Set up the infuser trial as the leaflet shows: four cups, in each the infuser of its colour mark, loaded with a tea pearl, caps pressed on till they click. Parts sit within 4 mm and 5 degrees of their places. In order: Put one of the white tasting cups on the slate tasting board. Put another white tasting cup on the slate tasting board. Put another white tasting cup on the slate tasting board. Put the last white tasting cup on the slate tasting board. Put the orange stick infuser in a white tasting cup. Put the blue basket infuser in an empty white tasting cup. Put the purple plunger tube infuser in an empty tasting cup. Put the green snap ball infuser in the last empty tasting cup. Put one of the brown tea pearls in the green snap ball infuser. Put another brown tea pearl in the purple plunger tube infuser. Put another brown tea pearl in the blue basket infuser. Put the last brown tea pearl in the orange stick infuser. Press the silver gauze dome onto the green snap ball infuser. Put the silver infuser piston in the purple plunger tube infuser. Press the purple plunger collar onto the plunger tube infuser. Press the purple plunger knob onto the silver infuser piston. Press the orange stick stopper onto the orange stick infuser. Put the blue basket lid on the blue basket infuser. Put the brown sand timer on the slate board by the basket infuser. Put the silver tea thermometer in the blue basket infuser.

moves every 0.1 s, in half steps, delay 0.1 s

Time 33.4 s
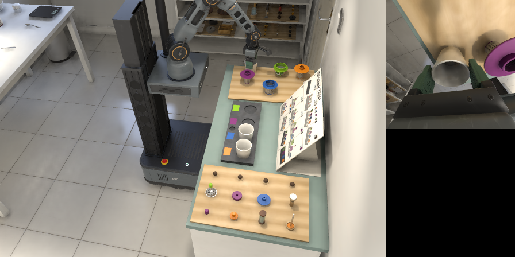C547 R563803650500600500463500407071e510689638

hold
R500500500501500498495
hold
hold
R500472500
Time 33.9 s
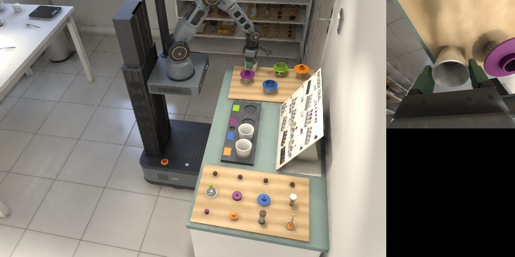C547 R563803650500600500463500407071e510689638

R499442497500502500500
R498416486
R497406472500504500500
R494416447500508500500
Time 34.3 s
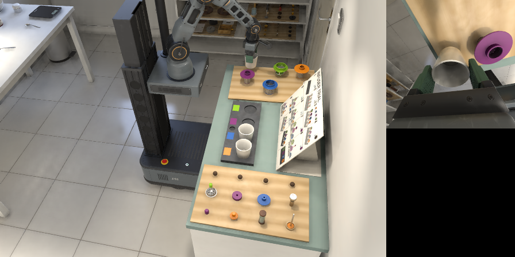C547 R563792649500600500462500407071e503684636

R489436423499512502500
R488462405499514502500
R486482395500516500500
R483498391500518500500
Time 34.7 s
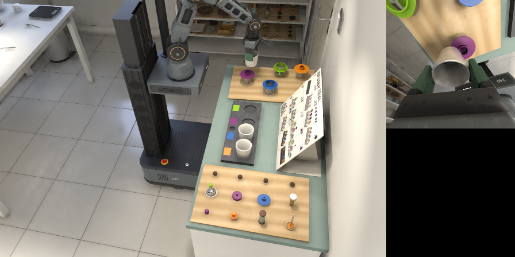C547 R561778634500600500455500411071e492679630

R483510391497518501500
R485518392497516501500
R485520392500516500500
R485522392500518500500
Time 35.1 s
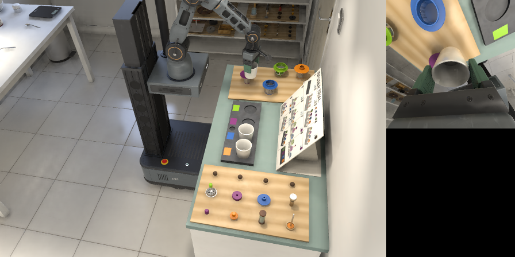C547 R558779610500600500444500417071e491678623

R487522393497518501500
R487524393497516501500
R485524392498516499500
R485522392498518499500
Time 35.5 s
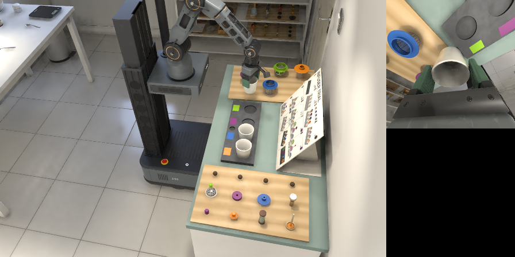C547 R554784587500600500434500425071e495681614

R485522392500518500500
R484524394500516500500
R485524397498514499500
R488526406497510501500
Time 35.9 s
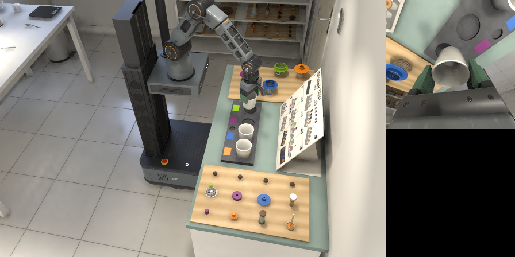C547 R551788564500600501425501434071e498686603

R488532420
R492538446500502500500
R496538470
R500526487
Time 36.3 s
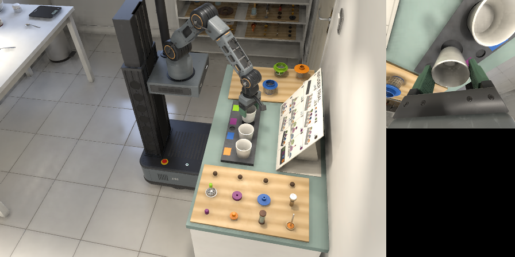C547 R549796546500600501422500438071e502692592

hold
hold
hold
hold
R500506500
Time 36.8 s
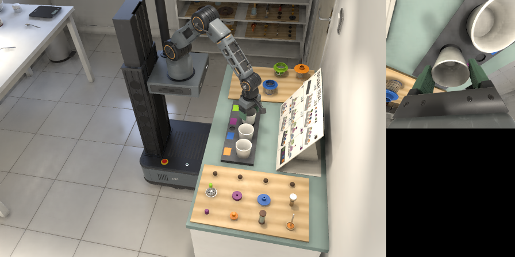C547 R549798545500600500422500438071e503694591

R501514498
R501522498
R500524500
R499514502
